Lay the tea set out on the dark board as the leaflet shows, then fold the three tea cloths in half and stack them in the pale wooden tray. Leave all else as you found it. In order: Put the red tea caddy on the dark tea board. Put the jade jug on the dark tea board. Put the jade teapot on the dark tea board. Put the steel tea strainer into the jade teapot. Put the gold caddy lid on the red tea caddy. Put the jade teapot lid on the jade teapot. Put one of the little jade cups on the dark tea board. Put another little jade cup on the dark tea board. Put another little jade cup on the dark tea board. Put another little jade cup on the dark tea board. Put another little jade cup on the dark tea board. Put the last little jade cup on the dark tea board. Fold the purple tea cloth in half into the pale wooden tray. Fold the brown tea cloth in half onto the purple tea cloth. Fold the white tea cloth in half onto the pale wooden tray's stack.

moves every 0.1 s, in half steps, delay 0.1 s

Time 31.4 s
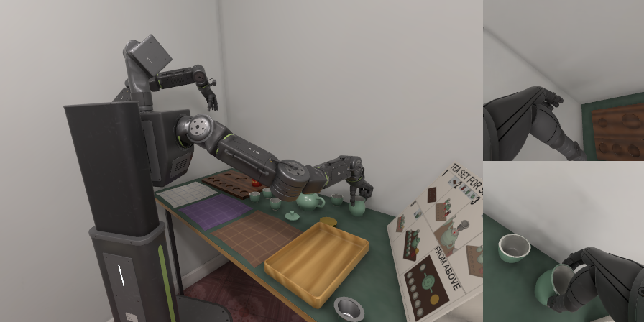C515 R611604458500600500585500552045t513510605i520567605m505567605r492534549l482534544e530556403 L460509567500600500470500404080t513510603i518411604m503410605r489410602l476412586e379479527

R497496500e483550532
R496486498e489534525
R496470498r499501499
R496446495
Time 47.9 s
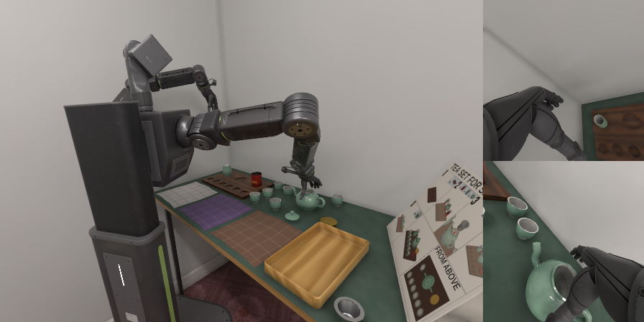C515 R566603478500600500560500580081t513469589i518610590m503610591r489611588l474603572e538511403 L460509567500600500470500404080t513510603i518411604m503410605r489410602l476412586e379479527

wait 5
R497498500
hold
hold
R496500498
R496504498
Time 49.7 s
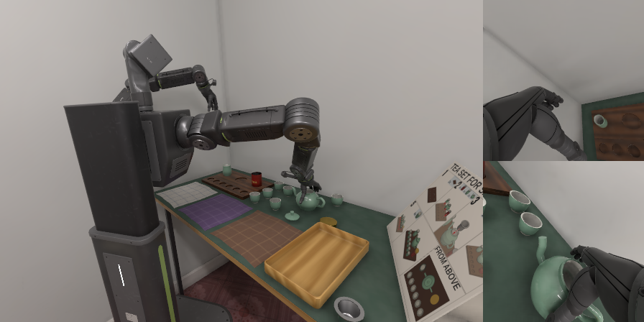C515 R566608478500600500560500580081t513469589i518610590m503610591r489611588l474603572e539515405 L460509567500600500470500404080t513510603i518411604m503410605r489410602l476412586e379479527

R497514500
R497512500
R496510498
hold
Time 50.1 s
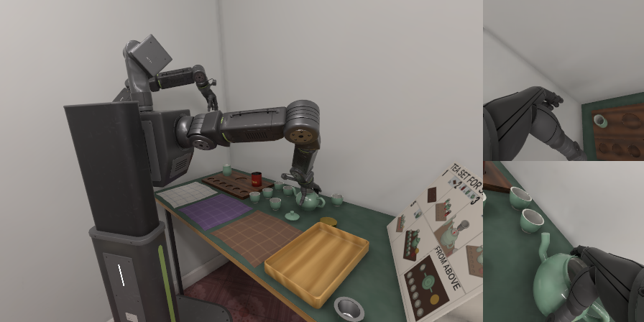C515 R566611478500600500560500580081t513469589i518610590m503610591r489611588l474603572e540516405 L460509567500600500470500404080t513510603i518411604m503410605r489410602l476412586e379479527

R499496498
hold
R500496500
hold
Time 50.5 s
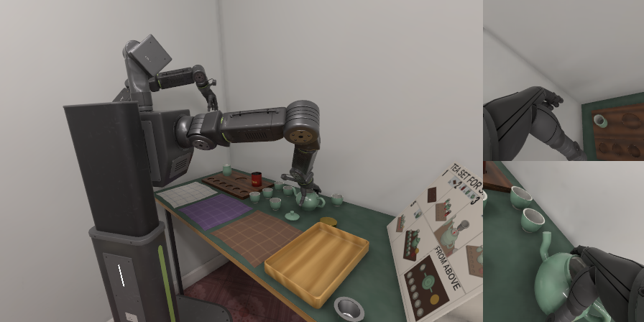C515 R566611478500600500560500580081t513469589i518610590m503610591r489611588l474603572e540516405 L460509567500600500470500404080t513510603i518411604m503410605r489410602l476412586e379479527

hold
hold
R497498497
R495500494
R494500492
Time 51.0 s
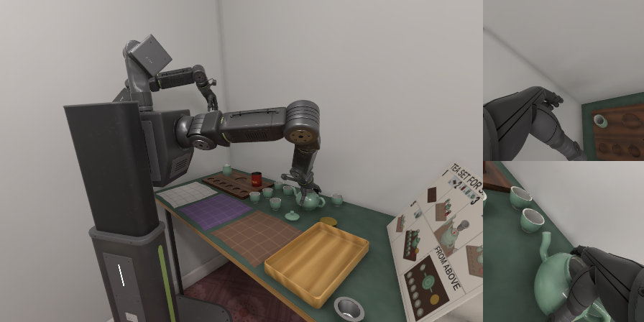C515 R566611478500600500560500580081t513469589i518610590m503610591r489611588l474603572e540516405 L460509567500600500470500404080t513510603i518411604m503410605r489410602l476412586e379479527

R491500489
R492502491
R494504492
R496504495
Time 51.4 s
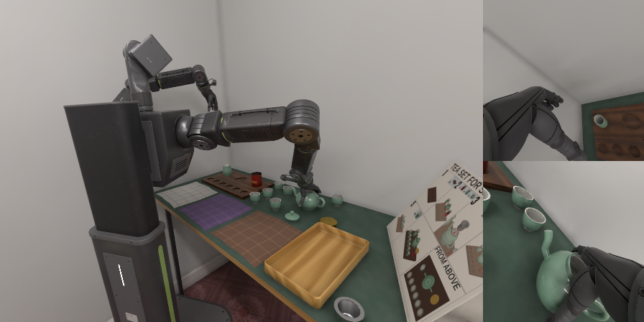C515 R565611477500600500560500580081t513469589i518610590m503610591r489611588l474603572e540516405 L460509567500600500470500404080t513510603i518411604m503410605r489410602l476412586e379479527

R497504497
hold
Ri500499501
R499498498
hold
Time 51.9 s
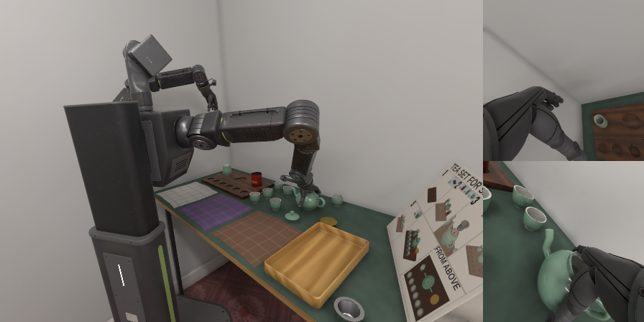C515 R565612477500600500560500580081t513469589i518611589m503610591r489611588l474603572e540516405 L459509567500600500471500404080t513510603i518411604m503410605r489410602l476412586e379479527

Ri500498502
R497500497i500498501
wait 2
Rt500504504m500495504r500496504l502495505
Ri499500500r500495504
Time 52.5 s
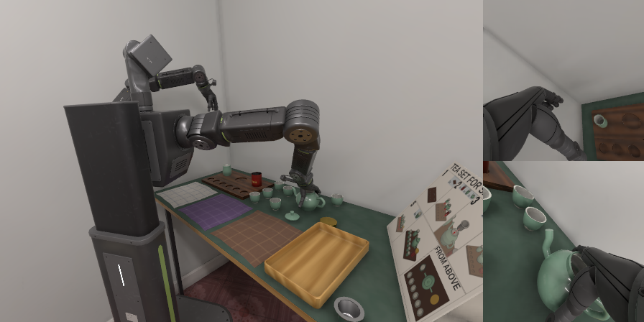C515 R565611477500600500560500580081t513469589i518610590m503610591r489611588l474603572e539516404 L460509567500600500470500404080t513510603i518411604m503410605r489410602l476412586e379479527

Rt500504504m500495504r500495504l501495505
Rt500503502m500495504r500494504l500495504
Rt500502502i500500501m500495504r500495504l500495504
Rt500502502m500495504r500495504l500492506
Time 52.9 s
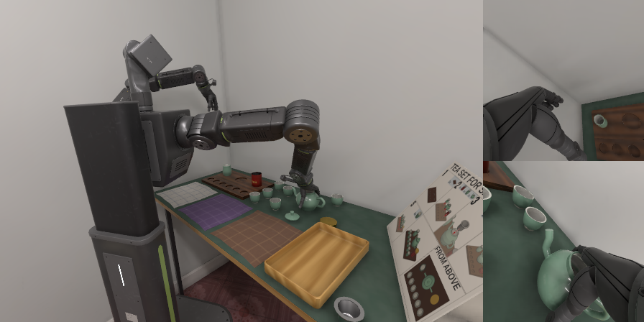C515 R565611477500600500560500580081t513473593i517610589m503604596r489605593l477595581e539516404 L460509567500600500470500404080t513510603i518411604m503410605r489410602l476412586e379479527

Rt500503502m500495504r500495503l500495503
Rt500504502m500494503r500495503
Rt500504502i500499500m500494503r500495503
Rt500504502m500499500r500496503
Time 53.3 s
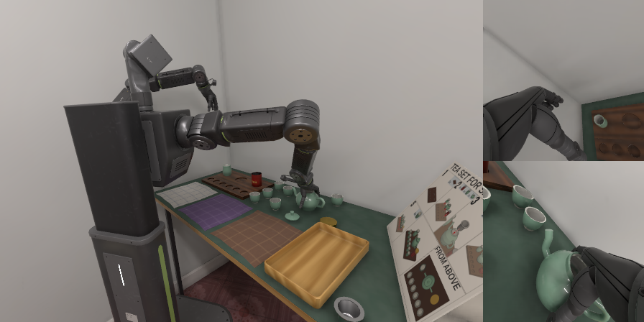C515 R565611477500600500560500580081t513477596i518610590m503597601r490598598l476588585e539516404 L460509567500600500470500404080t513510603i518411604m503410605r489410602l476412586e379479527

Rt500503503r500496503
Rt500503502m500501499r500495503
Rt500503502r500494502
Rt500503501r500499500
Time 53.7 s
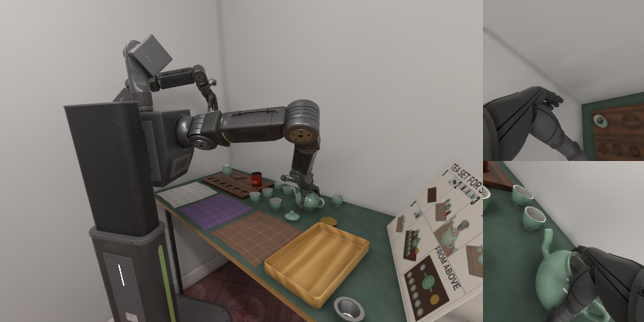C515 R565611477500600500560500580081t513481599i518610590m503597601r490594601l476588586e539516404 L460509567500600500470500404080t513510603i518411604m503410605r489410602l476412586e379479527

Rt500503501
Rt500501500i500499501m500499500r500505497l500508494
Rt500508502i500495503m500496501
Rt500504501i500497502m500498501r500504498
Rt500503501m500498501
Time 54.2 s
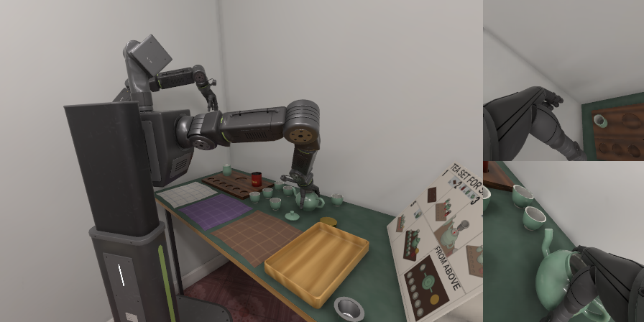C515 R565611477500600500560500580081t513485600i518608591m503597601r489596599l476591584e539516404 L460509567500600500470500404080t513510603i518411604m503410605r489410602l476412586e379479527

Rm500497501r501500500
Rr500499500
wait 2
R497496500
R497492500
Rt500502501
Rt500503501
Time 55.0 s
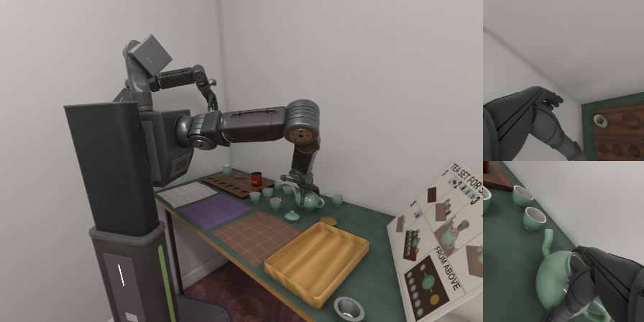C515 R565611477500600500560500580081t513487601i518607592m503596601r489597598l476593582e539516404 L460509567500600500470500404080t513510603i518411604m503410605r489410602l476412586e379479527

Rt500504502i500498502
R499496498t500505502m501497501
Rt500506502i500497502m501496501r500499500
Rt500508502i500497502m501495502l500501499
Rt500509502m500494502
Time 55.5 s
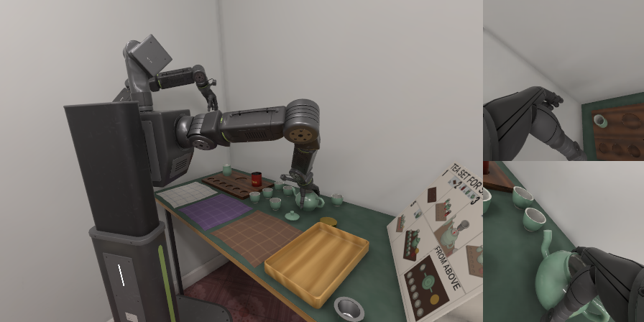C515 R565611477500600500560500580081t512489602i518604594m504596602r489596598l476593582e539515404 L460509567500600500470500404080t513510603i518411604m503410605r489410602l476412586e379479527

Rt500509502i500497501m500493501
Rt500510502i500497501m500492501l500501499
Rt500510502i500497501m500491501
Rt500511502i500498501m500490502
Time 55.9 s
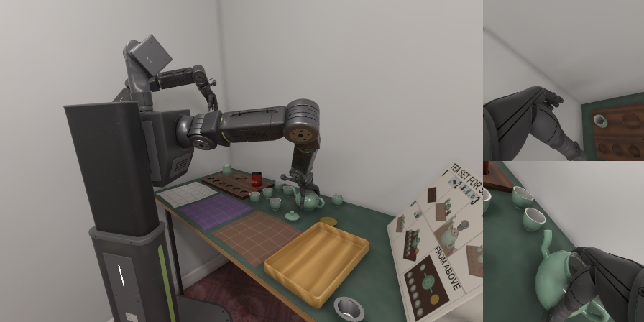C515 R565611477500600500560500580081t513492602i518601595m503596602r489596598l477592583e539515404 L460509567500600500470500404080t513510603i518411604m503410605r489410602l476412586e379479527

Rt500511502
Rt500513502i500498501m501489502
hold
Rt500515502i500497502m501488502
hold
Rt500517502i499496502m500487502r500499501l499502499
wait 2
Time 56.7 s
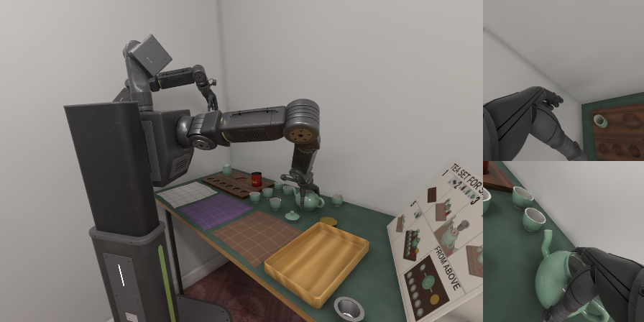C515 R565611477500600500560500580081t513494603i518600596m503596602r489596598l477592583e539515404 L460509567500600500470500404080t513510603i518411604m503410605r489410602l476412586e379479527

R499494498t499517502m501486503r500498501
R499490498
R497484500
R496480498
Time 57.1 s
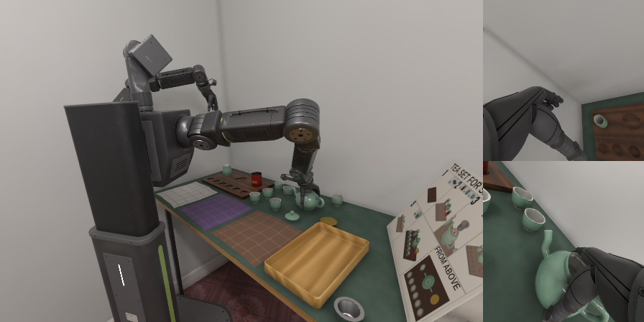C515 R565610477500600500560500580081t513494603i517599596m503596603r489594599l476593582e539515404 L460509567500600500470500404080t513510603i518411604m503410605r489410602l476412586e379479527

R496474498
R496470498i500497502r500498501
R497466500
R499466498
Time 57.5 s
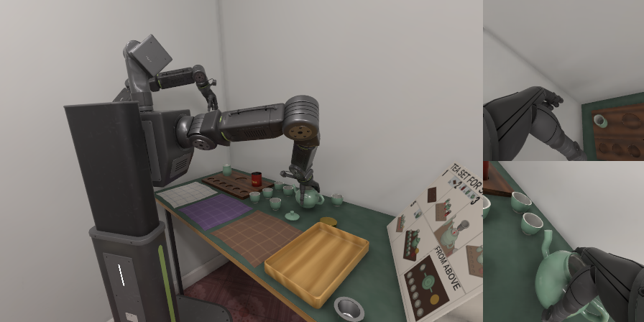C515 R565606477500600500560500580081t513494603i517600596m503596603r489594599l476593582e539513403 L460509567500600500470500404080t513510603i518411604m503410605r489410602l476412586e379479527

R499470498t498517502r500497501
R497474497
R499478498
R499484498t498518502i500498501
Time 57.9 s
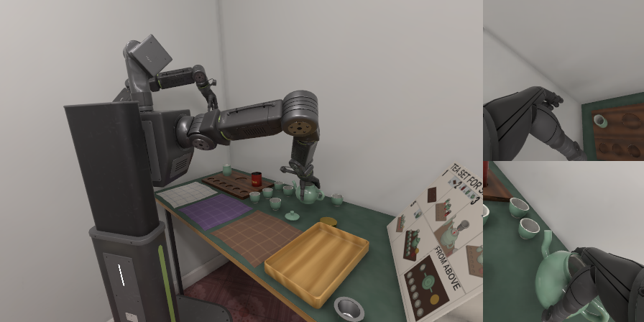C515 R565602477500600500560500580081t513494603i517599596m503595603r489594600l476593582e538510402 L460509567500600500470500404080t513510603i518411604m503410605r489410602l476412586e379479527

R497490500
hold
hold
hold
R496486498
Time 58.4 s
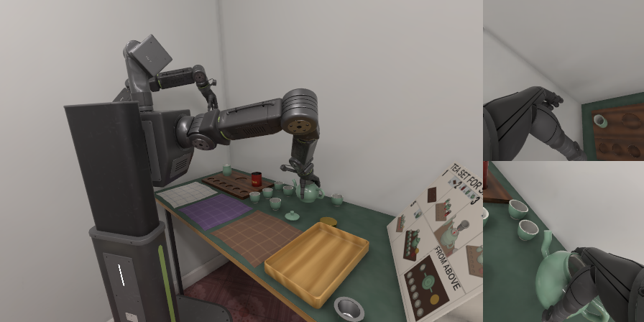C515 R565601477500600500560500580081t512494603i517600596m503595603r489594600l476593582e537509401 L460509567500600500470500404080t513510603i518411604m503410605r489410602l476412586e379479527

R496474501
R493456504r501496501
R489440509
R477430522
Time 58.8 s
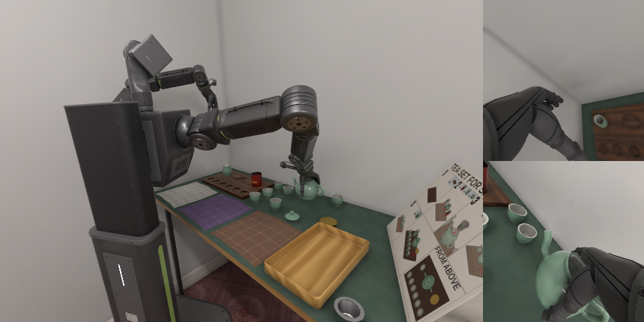C515 R564596477500600500560500580081t512494603i517600596m503595603r489593600l476593582e536507401 L460509567500600500470500404080t513510603i518411604m503410605r489410602l476412586e379479527

R463430536
R449446555500498500500i500499500m502486502
R438466567
R432482575500496500500
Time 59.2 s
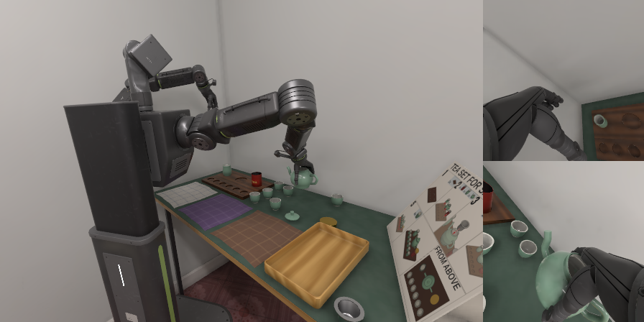C515 R559586484500600500560500580081t512494603i517600596m503595603r489593600l476593582e535503401 L459509567500600500471500404080t513510603i518411604m503410605r489410602l476412586e379479527

R429492577
R430496579500496500500
R429496577
R429496577
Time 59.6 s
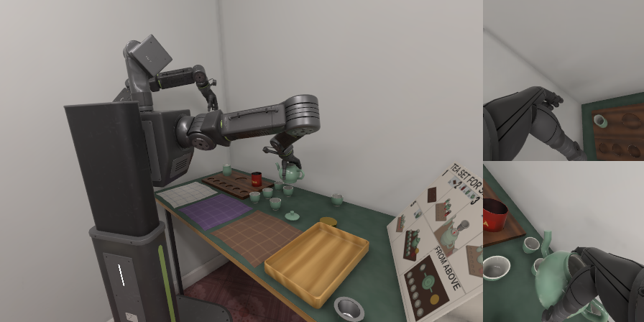C515 R548585497500600499558500581081t512494603i518600596m504595603r490593600l476593582e540512407 L460509567500600500470500404080t513510603i518411604m503410605r489410602l476412586e379479527

R429496577502498499500
R429496577502496499500
R430496579
R430498579t499517502m500486502r500496502
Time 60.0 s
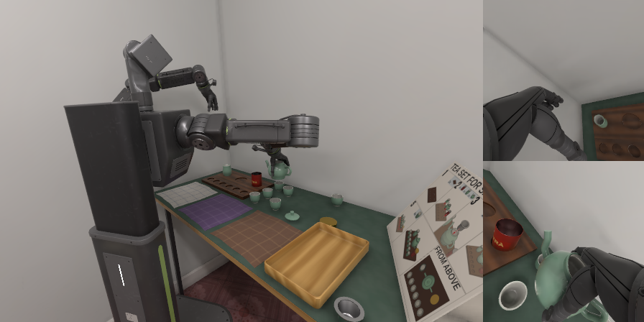C515 R537585511500600499557500582081t512494603i518600596m504595603r490593600l476593582e544525418 L460509567500600500471500404080t513510603i518411604m503410605r489410602l476412586e379479527

R429498577501498502500
R429498577e488568598
R426496577500496500500e483552602
R427496578i500500501r500497501e482534603
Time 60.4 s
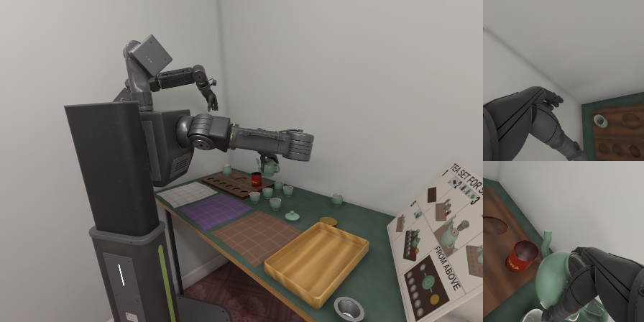C515 R526586524499600499556501583081t513494603i517600596m503595603r489593600l476593582e544538433 L460509567500600500471500404080t513510603i518411604m503410605r489410602l476412586e379479527

R427496578502496499500e478518604
R429498577e475506604
R429498577502498499500e471500602
R430498576e467492601
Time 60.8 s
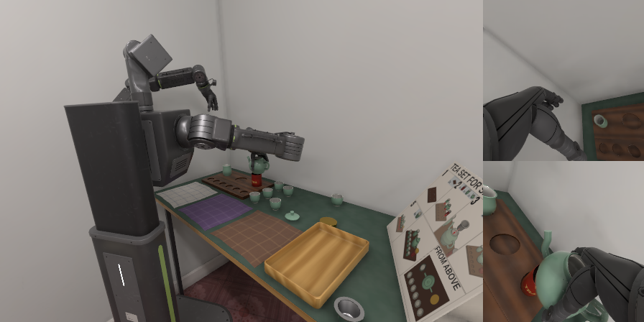C515 R514586538500600499555501584081t512494603i517601596m503595603r489593600l476593582e541543451 L460509567500600500471500404080t513510603i518411604m503410605r489410602l476412586e379478527

R430498576e461488600
R430500576e456486597
R429502577e451482595
R429504577e446474594
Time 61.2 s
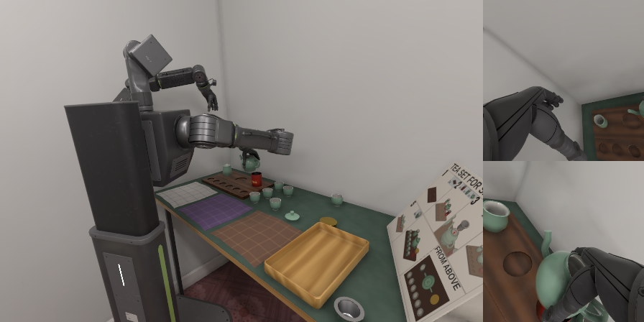C515 R502587553500600499554501584081t513494603i517601596m503595603r489593600l476593582e533541471 L460509567500600500471500404080t513510603i518411604m503410605r489410602l476412586e379478527

R432508575i500499500e444470589
R440528563e443474579
R451550551e450482559
R470564530e460492543
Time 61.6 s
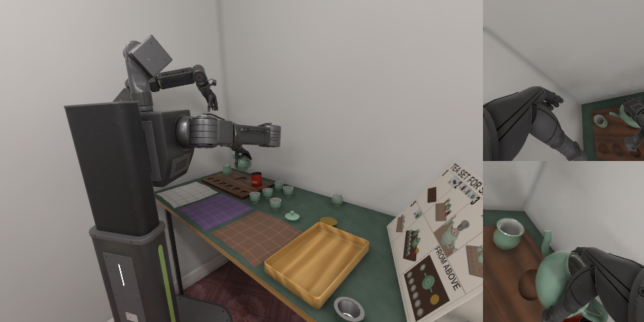C515 R493590564500600499554501584081t513494603i518601596m503595603r489593600l476593582e527537482 L459509567500600500471500404080t513510603i518411604m503410605r489410602l476412586e379479527

R485568513t499518502i500498501m501484503r501492503l500498501e474508525
R494556502
R499544498
R500524497t498519502r501497501l500499501
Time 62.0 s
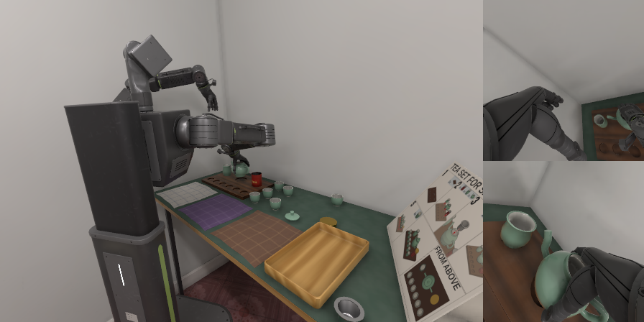C515 R490601567500600499554500584081t513493603i517600596m503595603r489592601l476591583e522537488 L459509567500600500470500404080t513510603i518411604m503410605r489410602l476412586e379479527

hold
hold
Rt497519502i499500500r501496501l500501499
hold
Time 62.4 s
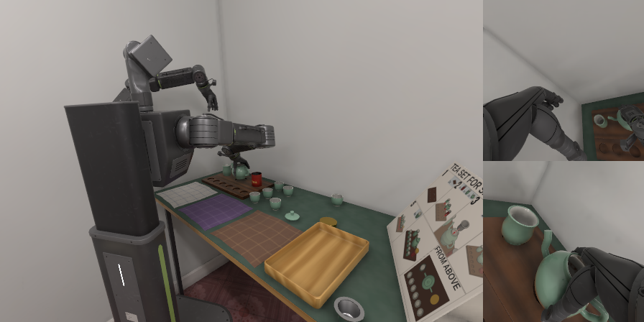C515 R490603567500600500554500584081t513494603i518600596m503595603r489593601l476590584e521539488 L459509567500600500470500404080t513510603i518411604m503410605r489410602l476412586e379479527

hold
R499500498r501494502l500499500
R499504498
R499508498
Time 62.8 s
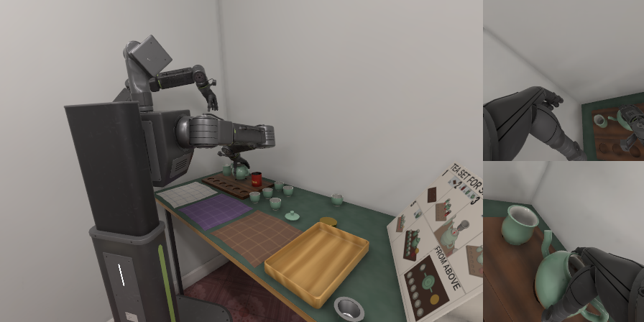C515 R490603567500600500554500584081t513493603i517600596m503595603r489593601l476591583e521539488 L460509567500600500470500404080t513510603i518411604m503410605r489410602l476412586e379479527

R499510498
R499510498
R499508498
R499508498
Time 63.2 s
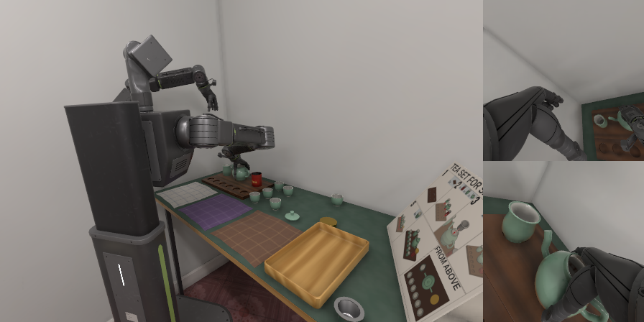C515 R491605567500600500554500584081t513493603i517600596m503595603r489593601l476590583e521540488 L460509567500600500470500404080t513510603i518411604m503410605r489410602l476412586e379479527

R499506498
R499506498
R500506497
R500506497t496518502i501500500r501495502
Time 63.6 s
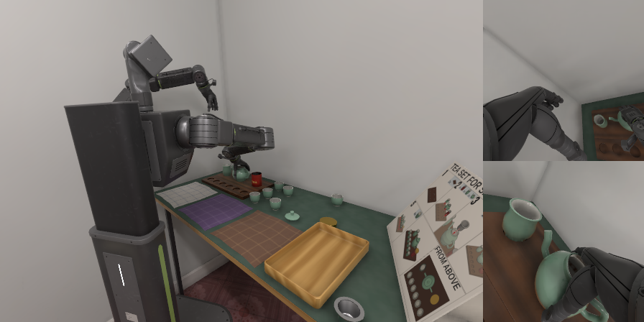C515 R491607567500600500554500584081t513493603i517600596m503595603r489593601l476590583e520541488 L460509567500600500470500404080t513510603i518411604m503410605r489410602l476412586e379479527

R499506498
R499504498
R499506498
R499508498
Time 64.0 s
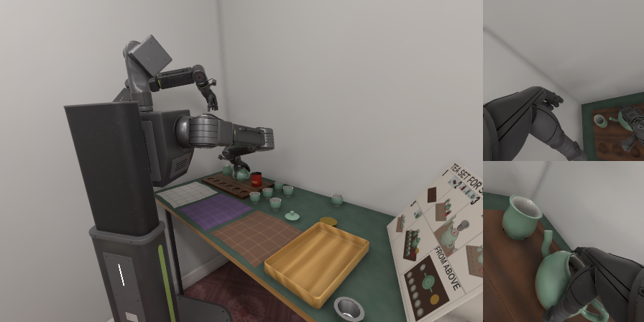C515 R491608567500600500554500584081t511493603i518601596m503595603r489593601l476590583e520542488 L459509567500600500470500404080t513510603i518411604m503410605r489410602l476412586e379479527

R499498498
Rt499519502m501485502r501495501
hold
hold
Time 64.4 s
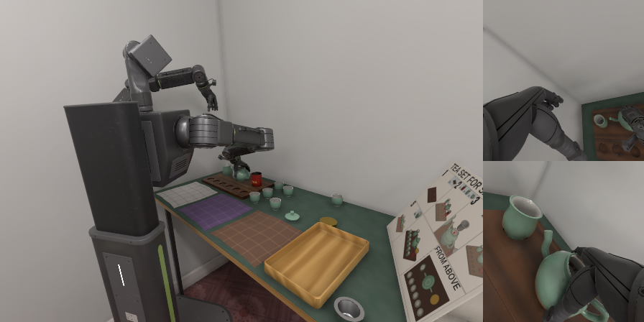C515 R491608567500600500554500584081t511493603i518601596m503595603r489593601l476590583e520542488 L459509567500600500470500404080t513510603i518411604m503410605r489410602l476412586e379479527

hold
Rt499518502i499500500r501494502
Rt499515502m500487502r501495502
Rt500506501m500494501r500498501
Rt499500500i501500500m500501500r500501500
Rt500499499i501501499m500501499r500501499l500501499
Rt499498499i501502498m500502499r500502498l500502498
Rt499498499i500503497m500502498r500502498l500503498
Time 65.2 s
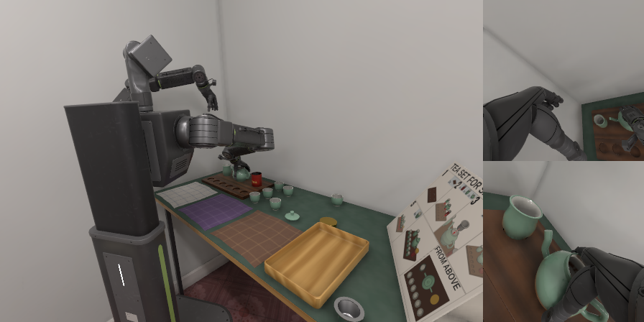C515 R491608567500600500554500584081t512491602i518601595m503597602r489594600l476590583e520542488 L459509567500600500470500404080t513510603i518411604m503410605r489410602l476412586e379479527

Rt499496499i500503498m500504497r500505497l500505496
Rt501487495i500505498m500510492r501512492l499511491
Rt499482490i500505498m500512490r501514490l499510491
Rt500485490i500504498l498508491
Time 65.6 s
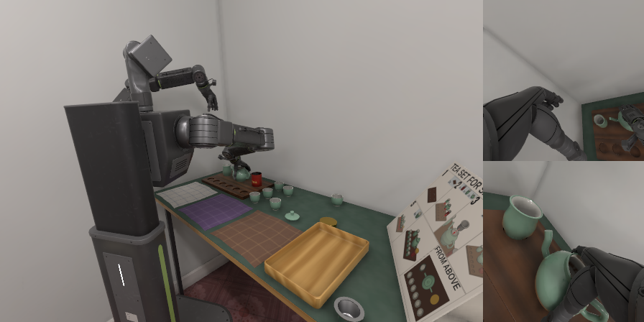C515 R491608567500600500554500584081t512482599i518606592m503604597r489603594l476600576e520542488 L459509567500600500470500404080t513510603i518411604m503410605r489410602l476412586e379479527

Rt501491492r500506495l499504495
Rr500502498
Rt501498497i500501499
hold
Rt500499499
hold
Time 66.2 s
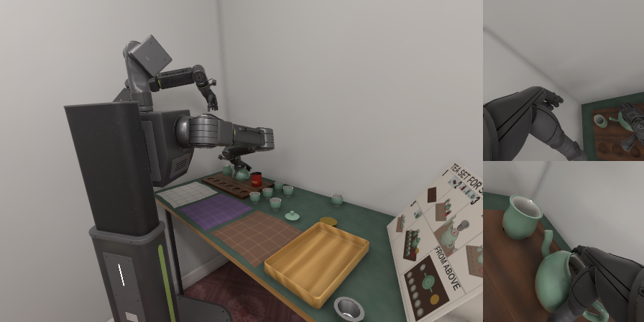C515 R491608567500600500554500584081t513469589i518610590m503611591r489611588l474605569e520542488 L459509567500600500470500404080t513510603i518411604m503410605r489410602l476412586e379479527

hold
R497492500
R497486500
R500474500
R500464500
R502452499
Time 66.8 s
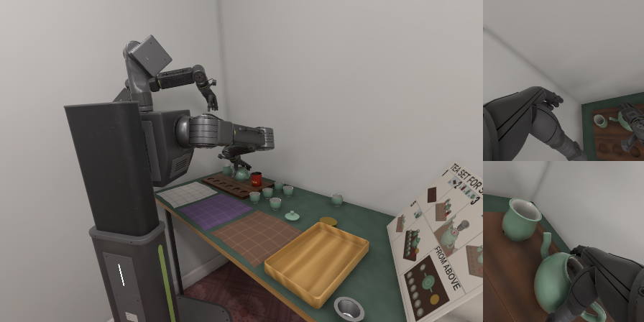C515 R491606567500600500554500584081t512469589i518610590m503611591r489611588l474605569e520541488 L459509567500600500470500404080t513510603i518411604m503410605r489410602l476412586e379479527

R500444500
R500438500
R499438498e505466503
R499444498e505460503
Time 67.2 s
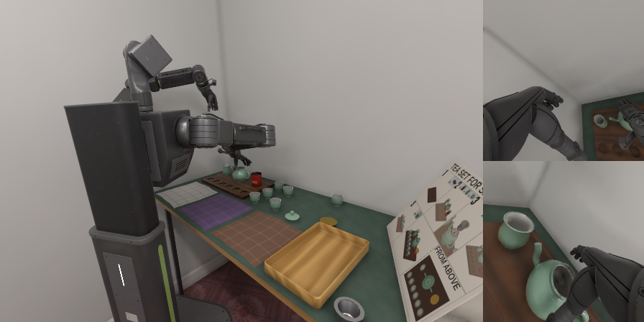C515 R491598568500600500554500584081t512469589i518610590m503611591r489611588l474605569e522537487 L459509567500600500470500404080t513510603i518411604m503410605r489410602l476412586e379479527

R499450498e504454505
R499460498e499456508
R499470498e498466507
hold
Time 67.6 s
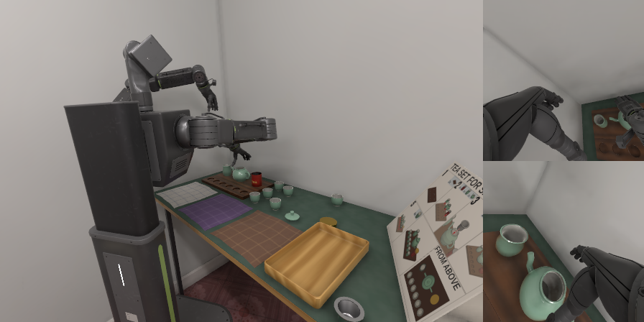C515 R491590568500600500554500584081t512469589i518610590m503611591r489611588l474605569e523530488 L459509567500600500471500404080t513510603i518411604m503410605r489410602l476412586e379479527

R499490498
hold
hold
hold
